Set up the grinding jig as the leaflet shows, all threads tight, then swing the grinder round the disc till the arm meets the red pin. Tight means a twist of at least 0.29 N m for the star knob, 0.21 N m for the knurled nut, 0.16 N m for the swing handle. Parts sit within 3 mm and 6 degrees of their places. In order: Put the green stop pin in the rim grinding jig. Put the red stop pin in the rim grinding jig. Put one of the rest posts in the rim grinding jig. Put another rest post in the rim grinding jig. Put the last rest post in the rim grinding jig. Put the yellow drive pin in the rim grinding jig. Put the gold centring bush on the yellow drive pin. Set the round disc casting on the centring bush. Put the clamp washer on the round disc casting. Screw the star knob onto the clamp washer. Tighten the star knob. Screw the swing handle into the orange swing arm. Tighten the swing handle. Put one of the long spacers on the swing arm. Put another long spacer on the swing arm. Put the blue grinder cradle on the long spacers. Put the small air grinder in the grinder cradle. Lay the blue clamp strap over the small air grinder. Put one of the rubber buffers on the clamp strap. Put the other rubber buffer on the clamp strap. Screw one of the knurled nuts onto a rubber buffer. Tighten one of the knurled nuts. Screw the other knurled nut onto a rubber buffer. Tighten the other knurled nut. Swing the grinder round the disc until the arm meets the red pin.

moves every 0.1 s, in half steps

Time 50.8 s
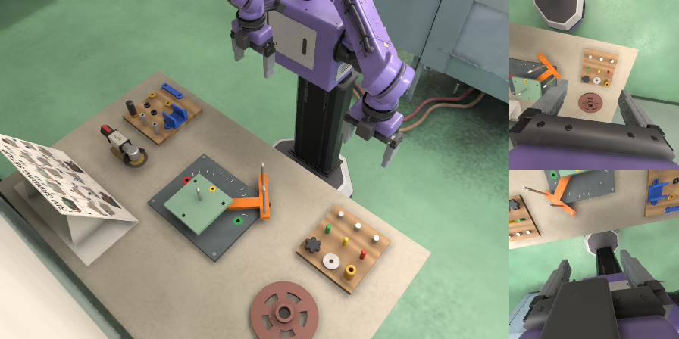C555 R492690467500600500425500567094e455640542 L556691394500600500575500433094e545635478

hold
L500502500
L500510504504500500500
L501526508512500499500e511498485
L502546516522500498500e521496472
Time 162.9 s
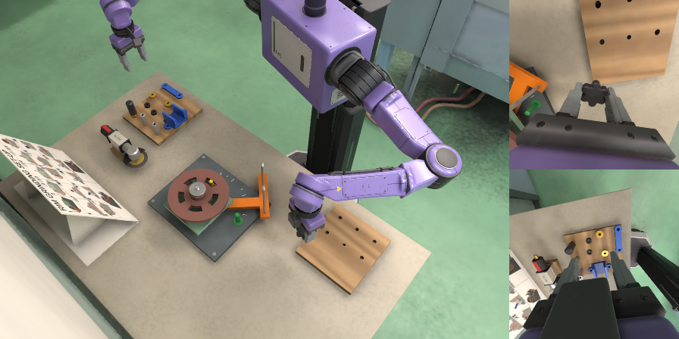C555 R391737527500600500567500574059e438676595 L522758379500600500552500415042e604716400

L378392552502414500500
L367402557502404502500
L361412560500398502500e370322487
L355422562500394502500e358346508
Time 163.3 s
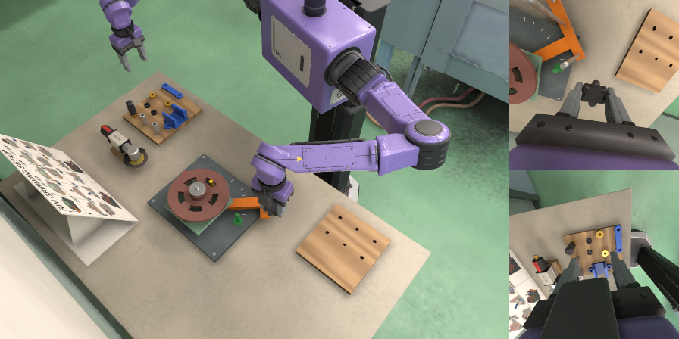C555 R390737527500600500567500574059e438676595 L500742389501600500589499455042e586682392

L352430565500392502500e348360531
L348438565500390504500e344376549
L346446565498388504500e344396565
L346458565498388504500e346424573
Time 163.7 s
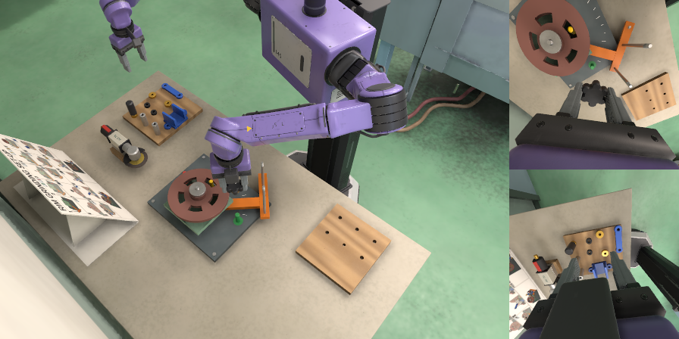C555 R390737527500600500567500574059e438676595 L475732400501600500598499517042e560660398

L348470565500388502500e347448581
L363488560500398502500e363472578
L386506549500416502500e385484576
L423518534498442502500e418490564
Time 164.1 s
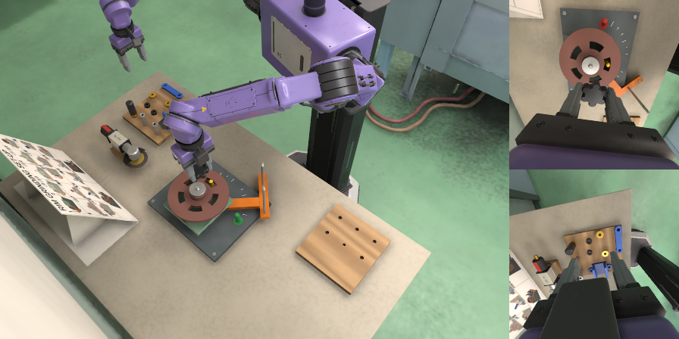C555 R390738527500600500567500574059e438676595 L453731410502600501574498567042e535654412

L455522516498468504500e450492545
L482516504e476494524
L496508498500494502500
L500502498
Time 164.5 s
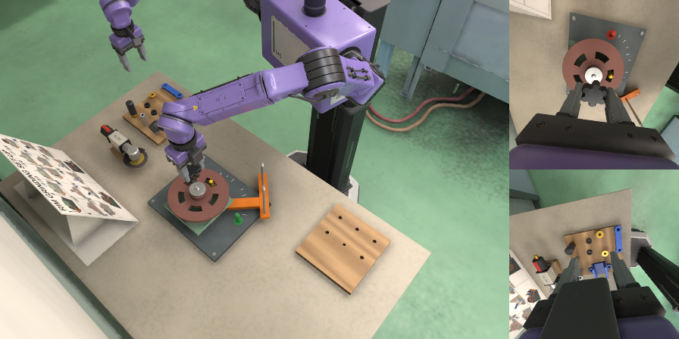C555 R390737527500600500567500574059e438676595 L449733411500600500567500574042e529653418

hold
hold
hold
hold
hold
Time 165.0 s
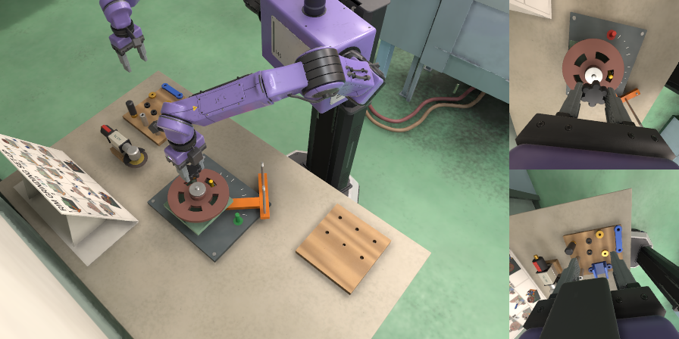C555 R390737527500600500567500574059e438676595 L449733411500600501567499575042e529653418

L500514500e495498507
L498532500e487500513
L498554500
L498566500
